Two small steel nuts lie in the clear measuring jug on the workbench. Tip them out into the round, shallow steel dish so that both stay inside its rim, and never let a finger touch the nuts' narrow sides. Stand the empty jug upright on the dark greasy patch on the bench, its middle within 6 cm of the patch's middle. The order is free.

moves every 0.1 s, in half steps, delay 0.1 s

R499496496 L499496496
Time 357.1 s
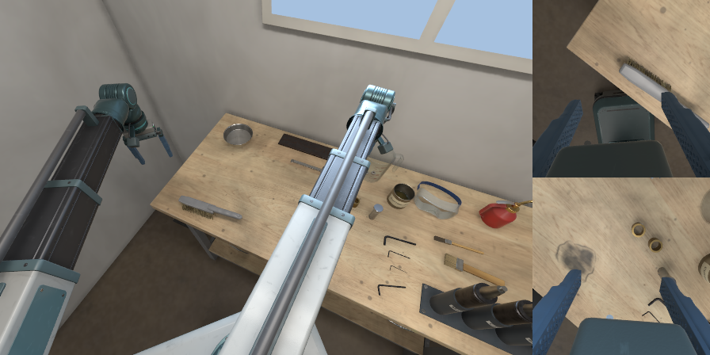C555 R563658371500600500594500535080e552595349 L406658381500600500594500534080e406595355

R506496500503500501500 L492496496503500501500
R517496505508502504497 L483496495506500500500
R538494511515504505500 L467496491515500501500
R561492520522506509493 L450492486524498502500
R578488527528508511500 L438488482529498504500
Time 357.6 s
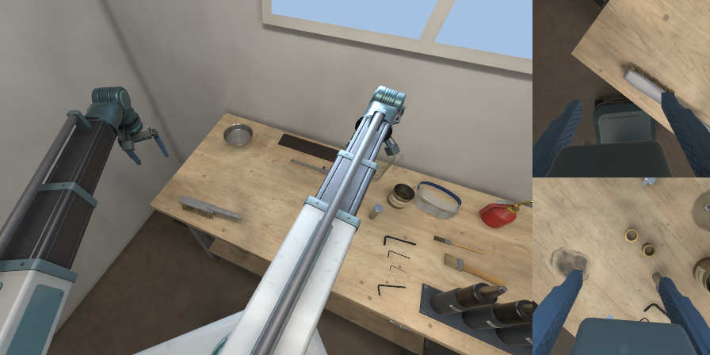C555 R571658375496599509595501533071e561595347 L399658380499600510594497534080e401595348

R584484531532510512494 L434484482532498505500
R584480531533512509500 L431482481533498507500
R584476531533514507492 L430478479533498507500
R583472529533514507500 L433474476531498510500
R584468531533514507493 L434470471531498510500
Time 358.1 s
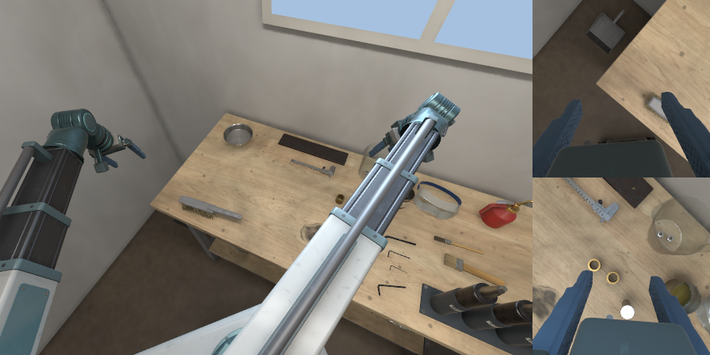C555 R591654383490593535597502524057e580596341 L384654376494594535594493534080e392596331

R585464528532516505500 L435466469530498512500
R585462528531516503494 L437462468530498512500
R585458528531516503500 L440458465531496514500
R583456529531518503495 L440456460529496515500
R583454527530520502500 L443454455528496517500
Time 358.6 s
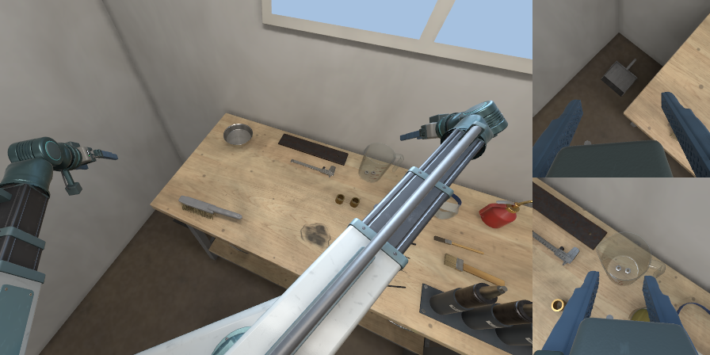C555 R616644392493577563600502509039e603596335 L366644367482578561594494535080e383596304

R583452527530520502500 L445450454528496517500
R579454524528518500500 L451450454527496516500
R570458521523518500500 L459454458523496515500
R552466515517514500500 L468464465517496511500
R533474509513510500500 L478476476512496508500
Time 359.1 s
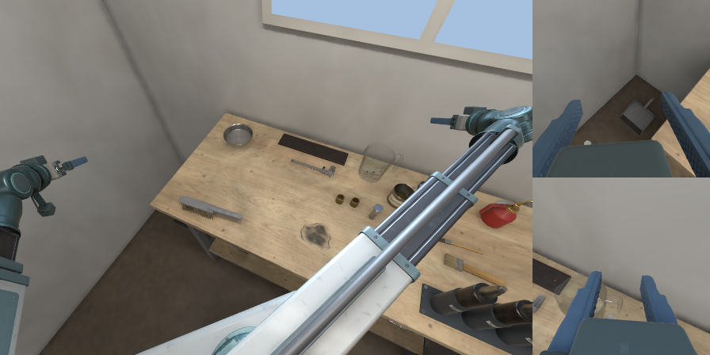C555 R636634398504562579600503493039e614596333 L354633356471560575593499537080e381596286

R516484503506506500500 L489486487506498504500
R504492500 L493492494
hold
hold
hold
hold
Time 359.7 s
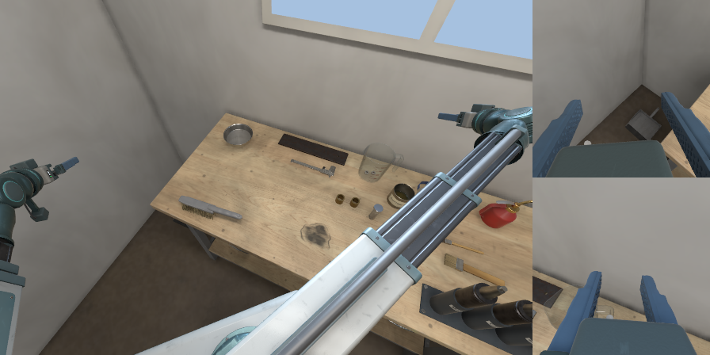C555 R638633399506559580599503490039e615596332 L353631355469557576593500538080e381596284

R497494497
R496494495 L497498497
R496494495 L496498495500500500500
R497494497500500500500
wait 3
R499500496 L499502498
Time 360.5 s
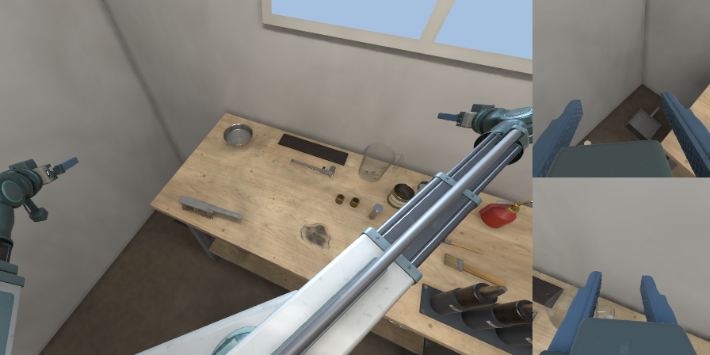C555 R638633399506559580599503491039e615595332 L353631355469558576593500538080e381595283

R499508496e502512499 L499510498e500512500
R499516496e502520499 L499518498e500520500
R497524499e500528500 L497526497e499528498
R497532499e500536500 L497534497e499536498
R497540499e501542502 L497542497e500542500
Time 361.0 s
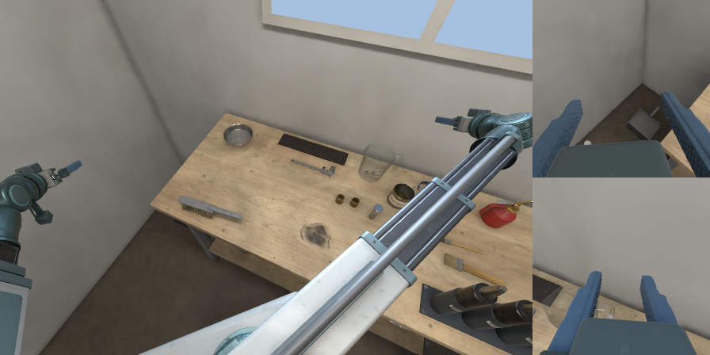C555 R638638399506559580599503491039e615601332 L353637355469557576593500538080e381601283

R499546498e501546502 L499548498e499546503
R499552498e501546504 L499556498e498546505
R497554497e501546504 L499556498e498546505
R497552497e501546502 L497554499e499546503
R497546497e500546500 L497548497e500546500
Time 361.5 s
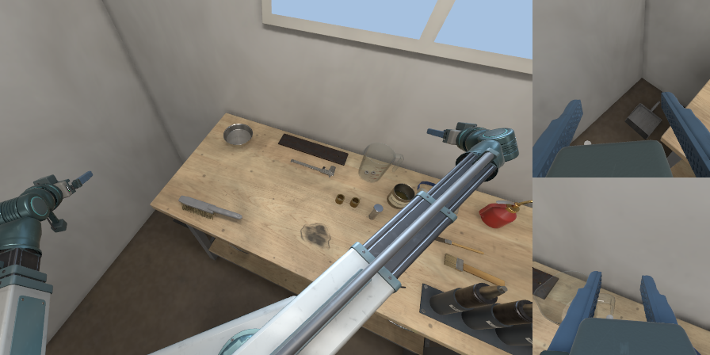C555 R638652399505561579599503491039e615614333 L353651355469559575593500538080e381614284

R499548498e503544501 L499550496e500544500
R499548498e503546501 L499550496e500546500
R499546498e503544501 L497548499e500544500
R497546497e500546500 L497548499e500546500
R499546496e500546500 L499550498e500546500
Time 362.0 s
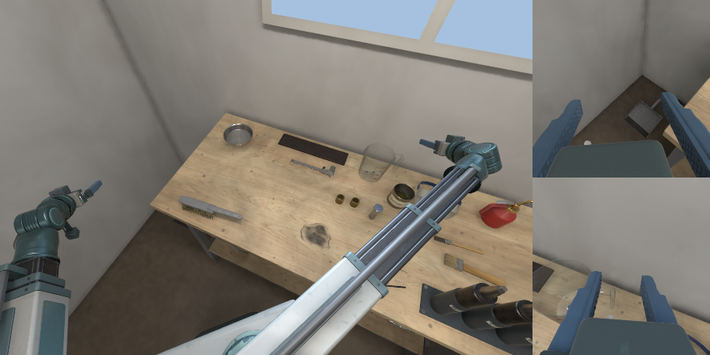C555 R638663399506560580599503491039e615624333 L353662355469559575593500538080e381624284

R499548498e503546501 L499550496e500546500
R499548498e503546501 L499550496e500546500
R497548499e501546502 L497550499e498546501
R497548497e500546500 L497550499e499546503
R497546499e500546500 L499550498e500546500
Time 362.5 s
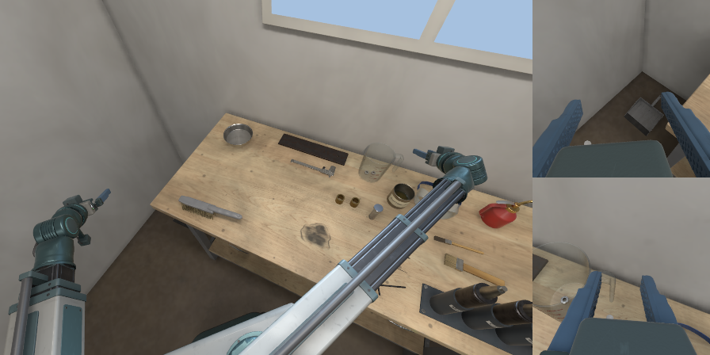C555 R638677399506561579599503491039e615639333 L353676355469559575593500538080e381639284

R499546498e502546499 L499548496e500546500
R499546498e502546499 L499548498e500546500
R499548496e502546499 L497550499e498546501
R499548496e500544500 L497550499e499544503
R499548498e501546502 L499550496e500546500
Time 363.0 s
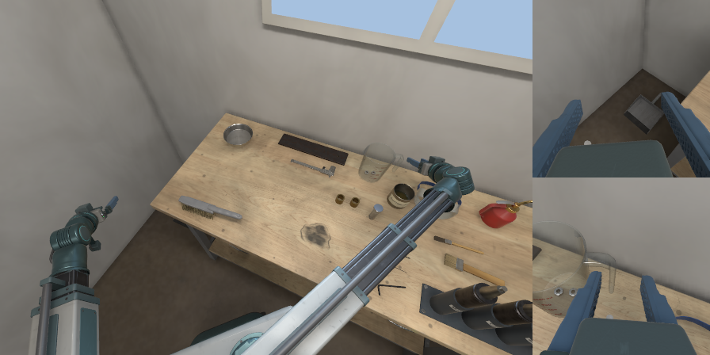C555 R638689399506560579599503491039e615651333 L353688355469559575593500538080e381651284

R497546499e501546502 L499550496e500546500
R497546499e500546500 L499548498e500546500
R497546499e500546500 L497550499e499546503
R499548498e503546501 L499550498e499546503
R499546498e502546499 L499546498e500546500
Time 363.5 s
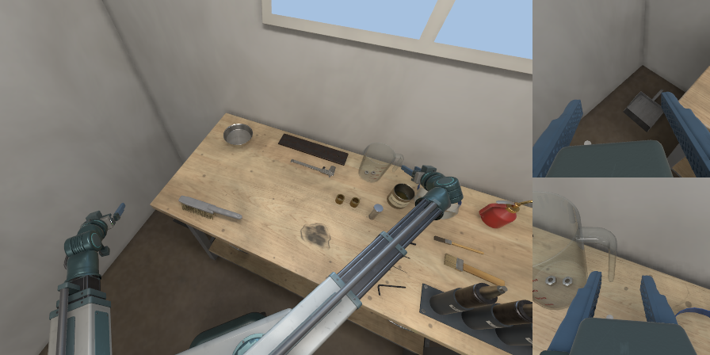C555 R638702399506560580599503491039e615664333 L353701355469559575593500538080e381664284

R499538496e500544496 L499540498e501544497
R499528496e500540496 L497532499e500540496
R499518498e501526497 L497522499e499526498
R497508499e502512499 L499510496e499512498
L499502496
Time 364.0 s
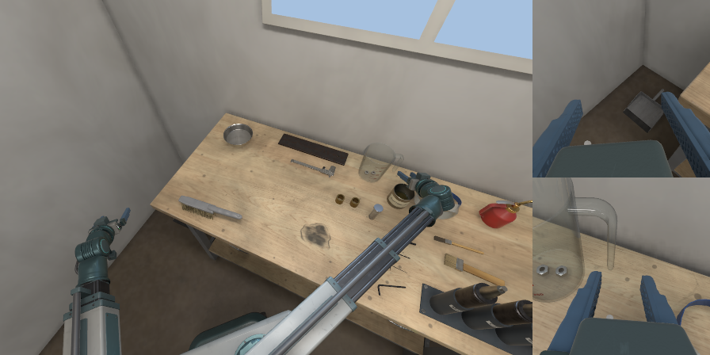C555 R638709399506559581599503491039e615672332 L353708355469557576593500538080e381672283

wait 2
R499496498
hold
R499496503
R497496514
R491496529
R488496543
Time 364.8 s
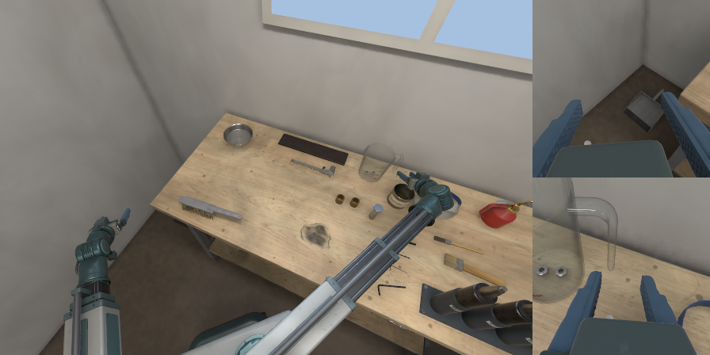C555 R637709401506559580599503491039e615672335 L353708355469557576593500538080e381672283

R489496551500502500500
R495496551
R500496547
R503496542
R502496533
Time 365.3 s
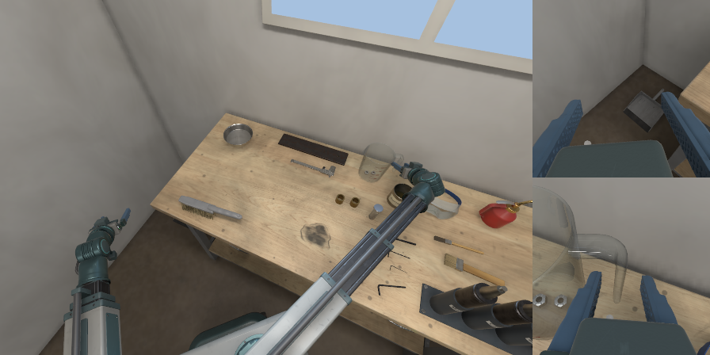C555 R636710414506559580599504490039e614672347 L353708355469557576593500538080e381672283

R500496523
R500494511
R499494503
hold
R499496498500500500461
hold
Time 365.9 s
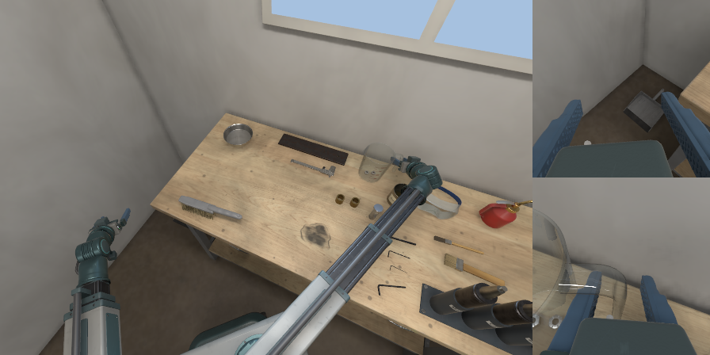C555 R637710419506559580599504490039e615672350 L353708355469557576593500538080e381672283

hold
hold
hold
hold
hold
hold
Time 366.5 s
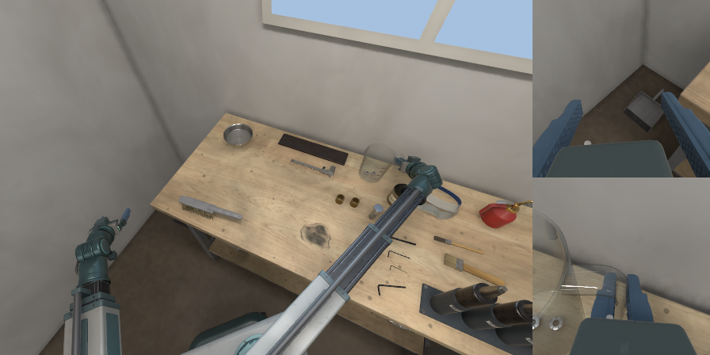C555 R637710419506559580599503490010e615672350 L353708355469557576593500538080e381672283

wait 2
R497494499 L499496498
R497484499e500488500 L499486498e500488500
R497466497e502470499 L499468498e500470500
R499448496e501458497 L497452497e499458498
R499438496e502454495 L497442497e501454497
R499436496e502454493 L499440498e502454495
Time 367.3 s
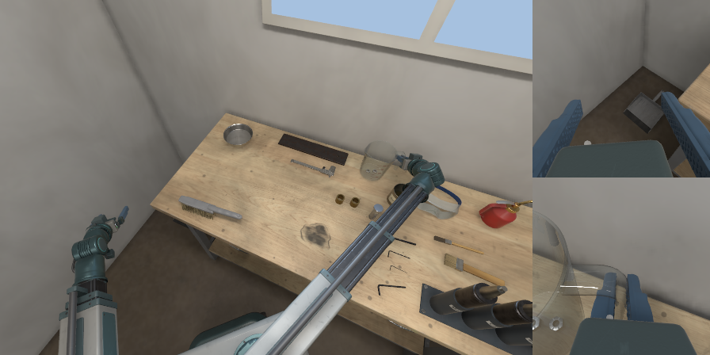C555 R636704419506559580599503490010e615667350 L353703355469557576593500538080e381667283

R499440496e500454496 L499442498e501454497
R499448498e503454501 L499452498e498454501
R497466499e502464506 L497468497e497464503
hold
R497494497501500502500
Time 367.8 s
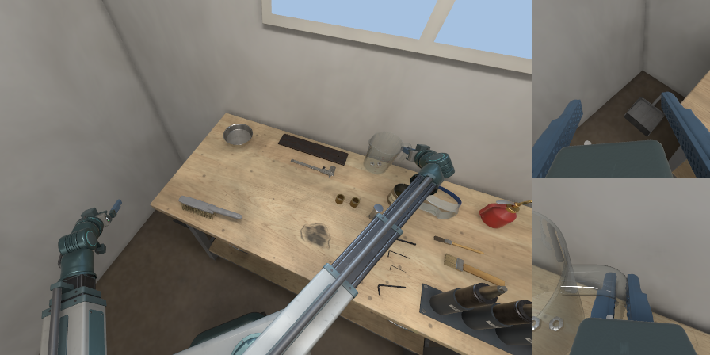C555 R636692419506559580599503490010e615654350 L353690355469557576593500538080e381654283

hold
R499496496
hold
R492496496 L499498498
R477496496
R453496494500498500500
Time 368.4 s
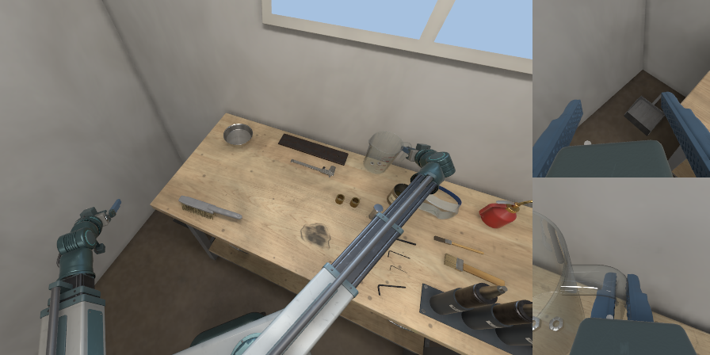C555 R636692419506559581599504490010e613655350 L353691355469557576593500538080e381655283

R424496490500496500500
R400494490501496502500
R391494493501496502500
R387496499501494502500
R390496502501494502500
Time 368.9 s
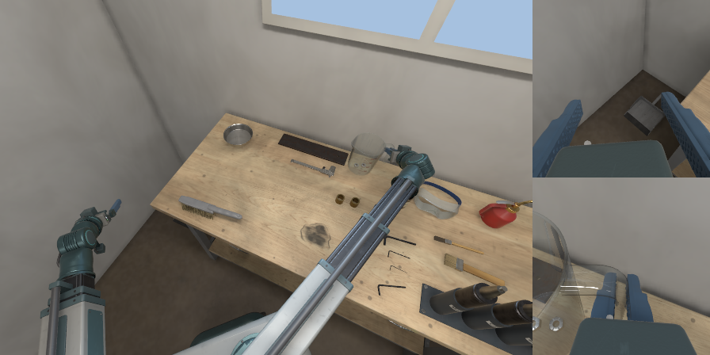C555 R613692417504559581600503493010e592655347 L353691355469557576593500538080e381655283

R388496507500494500500
R389496511499494498500
R392496519500494496500
R392496525501494491500
R396496530499496485500
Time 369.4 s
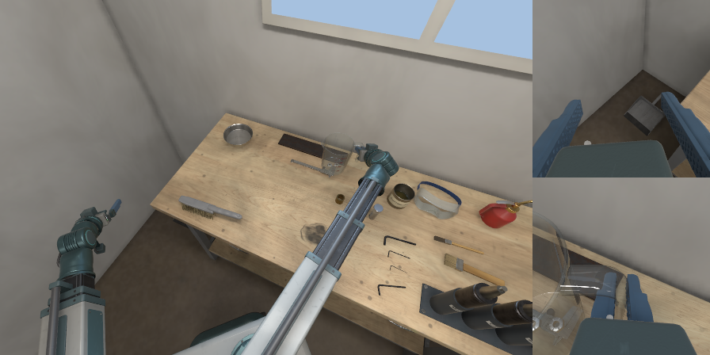C555 R585692421502559581600500498010e568655350 L353691355469557576593500538080e381655283

R398494536499496481500
R400492541501496478500
R404490546502496476500
R406488552501496474500
R410486557501496474500
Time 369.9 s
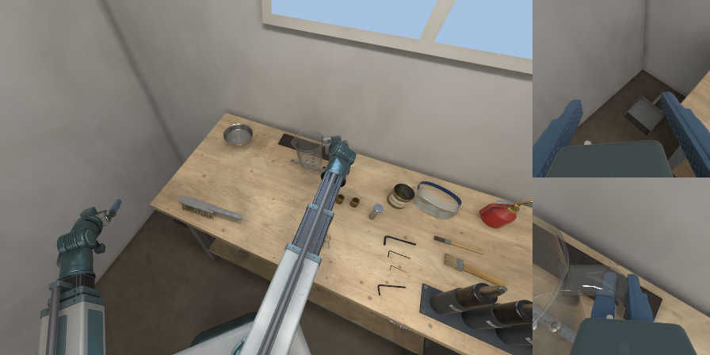C555 R558691432511558581598480501010e540655359 L353691355469557576593500538080e381655283

R413482560503496473500
R416480561503496473500
R417476563504498471500
R418474567503498469500
R421470568505498466500
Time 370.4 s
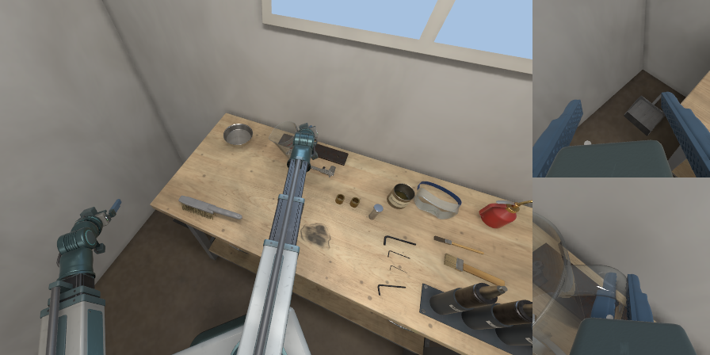C555 R536687449523551583589455502010e515655374 L353691355469557576593500538080e381655283

R422466567505498466500
R424462564506498466500
R425458562506498466500
R427454557508498463500
R430450552508498463500
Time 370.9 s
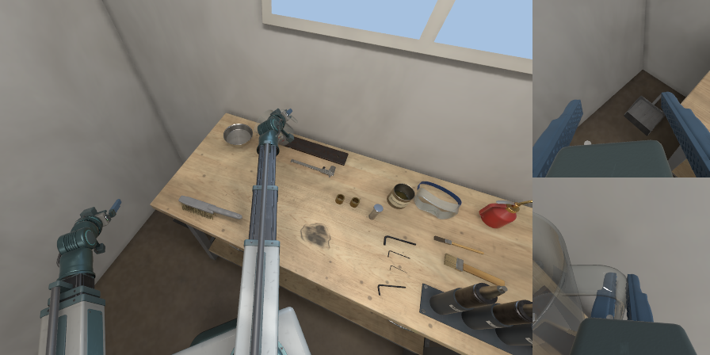C555 R516678467536537585571429501010e492655389 L353691355469557576593500538080e381655283

R433446544508498463500
R436446534508500463500
R438442523508500463500
R443442513510500462500
R444440506510500462500
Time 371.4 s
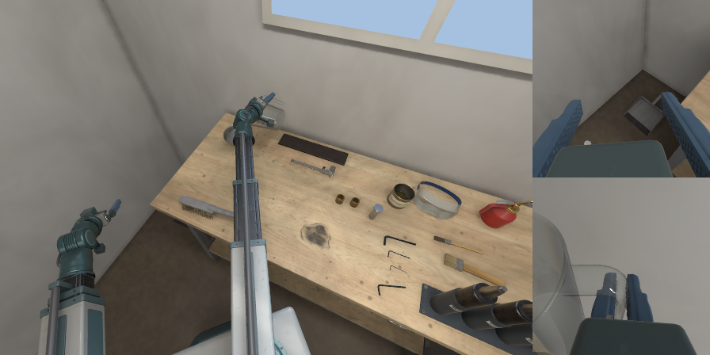C555 R498666477545517587543410496010e473655397 L353691355469557576593500538080e381655283

R447440496510500462500
R452440490508500465500
R457446486507500467500
R464456490505500475500
R476468492505500483500
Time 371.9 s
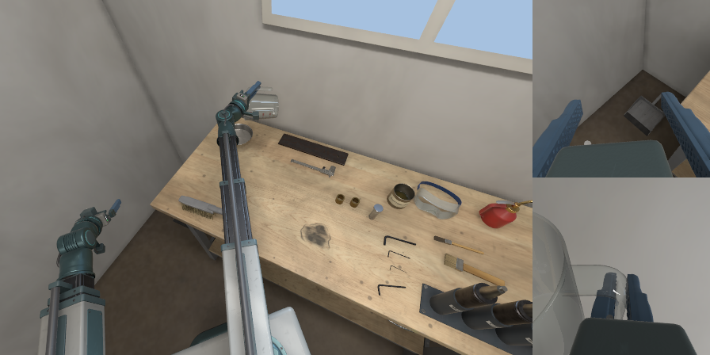C555 R486652476548496588512401489010e461655396 L352691355469557576593500538080e381655283

R487478494503500490500
hold
R499492498501500497500
hold
hold
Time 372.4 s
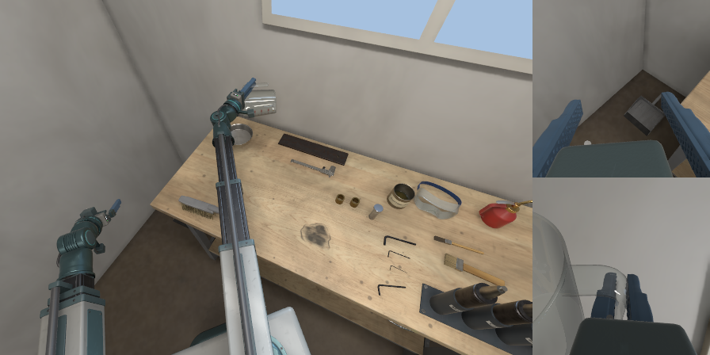C555 R483649475547491588506401487010e460655396 L352691355469557576593500538080e381655283

hold
hold
R503496497
R505496496
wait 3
R499498498 L499500498
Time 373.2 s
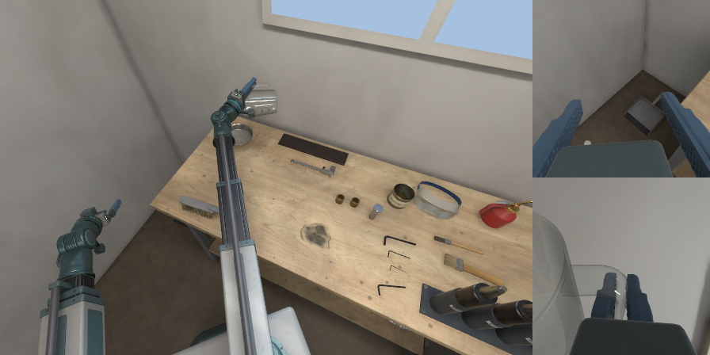C555 R484650475547491588506401487010e460655396 L352691355469557576593500538080e381655283

R499508498e499514503 L499510498e500514500
R499524498e499528503 L499526498e500528500
R501538497499500498500e498540501 L501540497e499540503
R501550497e500546500 L501552497e498546505
R501556497e500546500 L501558497e498546505
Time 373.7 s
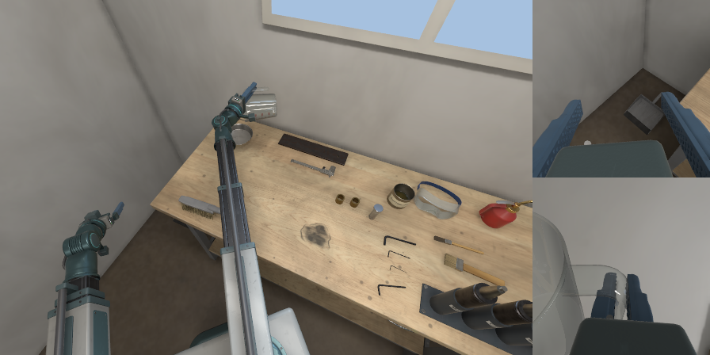C555 R483658475547492588505401488010e460662396 L353699355469558576593500538080e381662283

R501552497e498546501 L499554498e498546505
R499546498e498546501 L499548498e499546503
R499544498e498546501 L501548497e500546500
R499544498e498546501 L501548497e500546500
R501542497e500546500 L499546498e500546500
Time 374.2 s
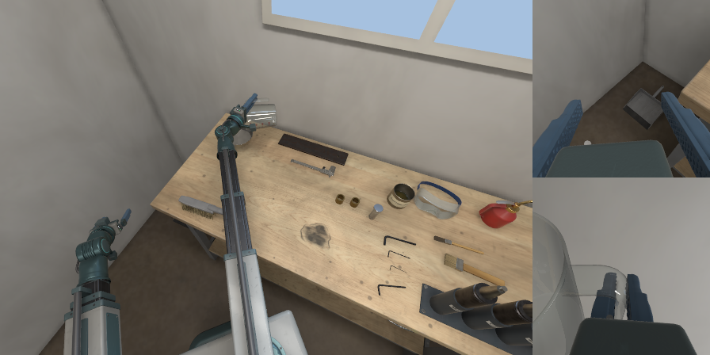C555 R483671475547493588506401488010e460675396 L353712355469559575593500538080e381675284

R500534496e500546500 L499536498e500546496
R500518496e500530500 L501520497e500530496
hold
hold
L499496498
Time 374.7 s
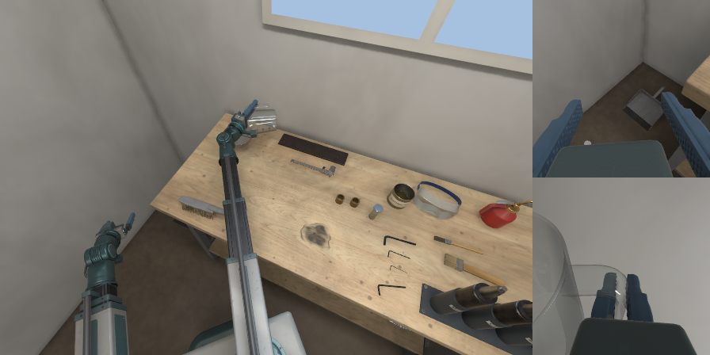C555 R483676475547491588505401487010e460681395 L353717355469557576593500538080e381681283

hold
hold
R494494500499500496500
R486492503497500491500
R475490507494502485500
R471490509493502481500
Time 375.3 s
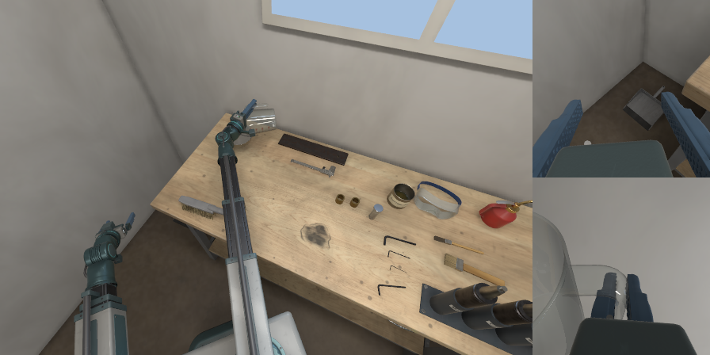C555 R481676476547490588499401489010e458681397 L352717355469557576593500538080e381681283

R472492510493500481500
R476494509492500484500
R480496510493502486500
R480498510493502486500
R483500511491502488500
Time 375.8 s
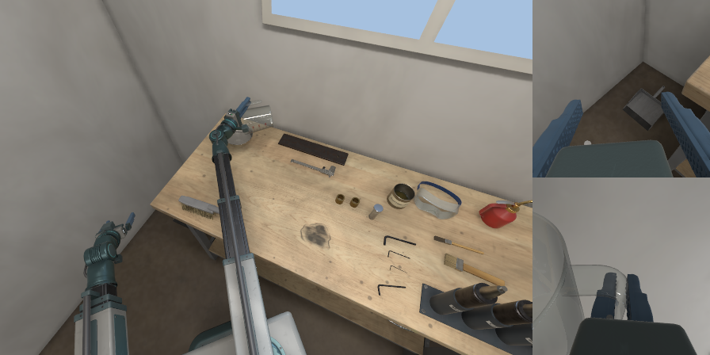C555 R474676479547490588485401497010e452681400 L352718355469557576593500538080e381681283

R485500510491502488500
R485500510491502488500
R483500511491502488500
R483500511491502488500
R485500510491502488500
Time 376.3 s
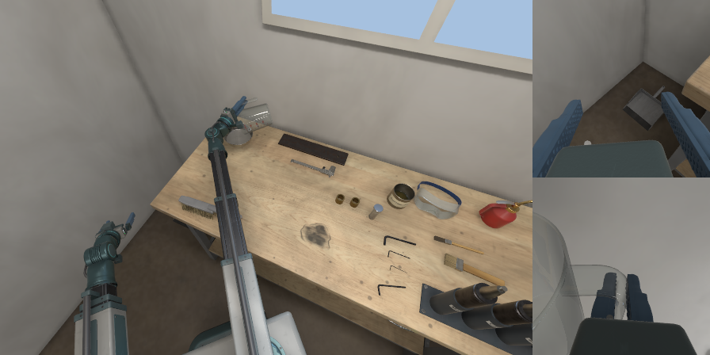C555 R470677482548492588475403505010e448681404 L352718355469557576593500538080e381681283

R485498510493504488500
R483498511493504488500
R481500513491504486500
R482500515490504485500
R482500515490504485500
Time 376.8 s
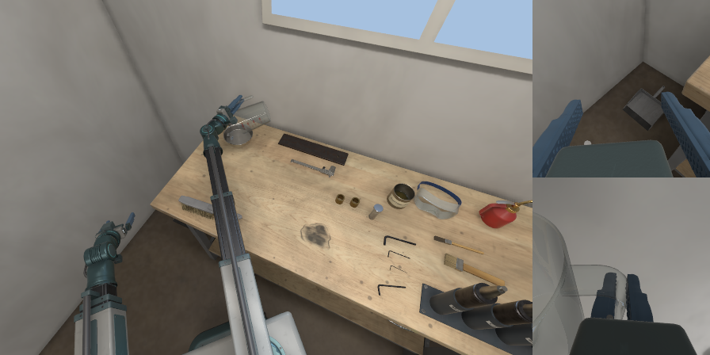C555 R465678486550494586464408514010e443681408 L352718355469557576593500538080e381681283

R483500513491504486500
R486500509492504490500
R493498505495504493500
R498496501
R500494500499500498500
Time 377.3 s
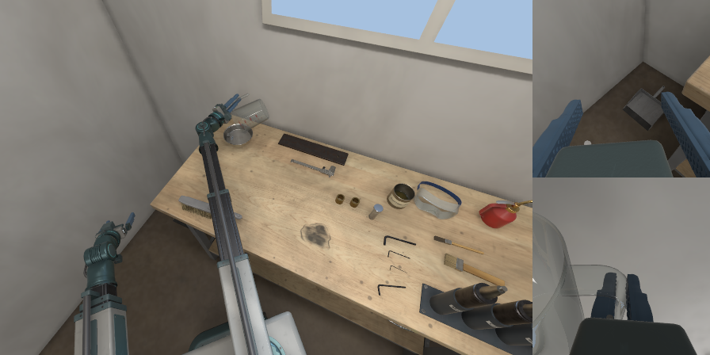C555 R462679489552495585458412521010e439681412 L352718355469557576593500538080e381681283

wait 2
L501496497
R501486497e500492500 L501488497e500492500
R501472497e500478500 L501474497e500478500
R501456497e498464501 L499458498e498464501
R501444497e499456503 L499446498e499456498
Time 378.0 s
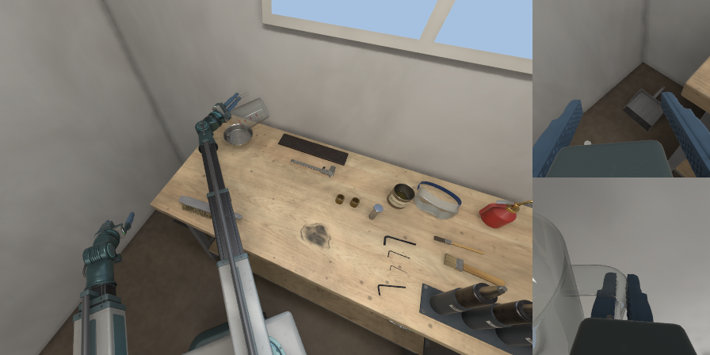C555 R462676489552495585458412521010e439677412 L352714355469557576593500538080e381677283

R501434497e499454503 L499436498e500454496
R499438498e499454503 L501438497e501454497
R499442498e498454501 L501444497e502454499
R499444498e498454501 L501444497e500454500
R501444497e500456500 L499446498e500456500
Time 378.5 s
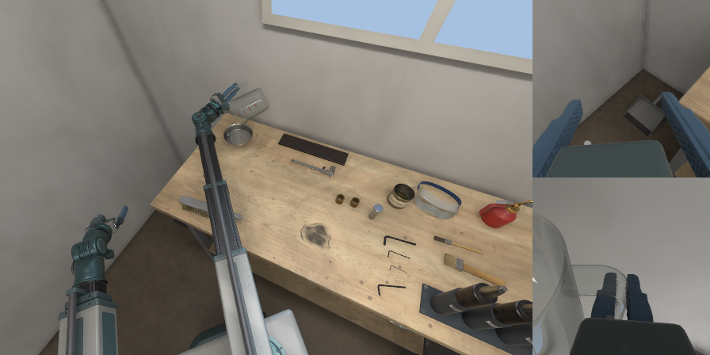C555 R462662489552493585457412520010e439664412 L352701355469556577593500538080e381664282

R501444497e500454500 L499446498e498454501
R501452497e500454500 L499452498e498454505
R501466497e500462500 L501466497e498462505
hold
R499492498
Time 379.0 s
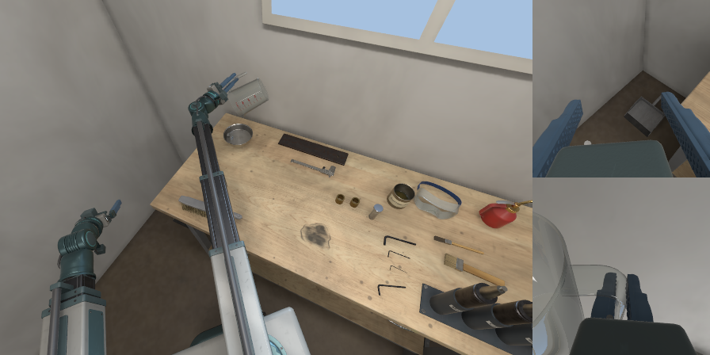C555 R462652489552495585458412521010e439654412 L352691355469557576593500538080e381654283

R499496498
hold
hold
R507502491500500504500
R515510484498500511500
R529522470499498522500
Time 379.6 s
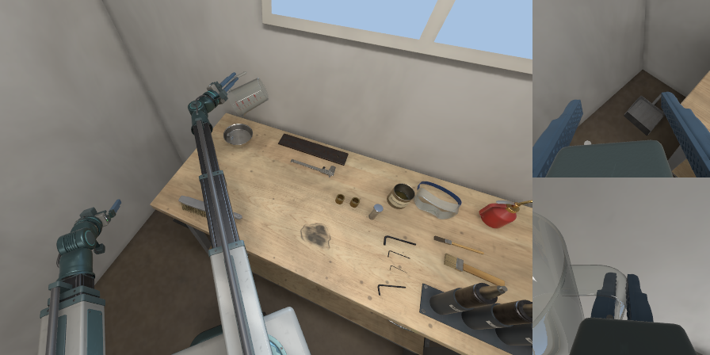C555 R463653488552497585460411521010e440655410 L352691355469557576593500538080e381655283

R543530454498496530500
R554534438501496536500
R558532427501496538500
R564528419503496537500
R569526415505498537500
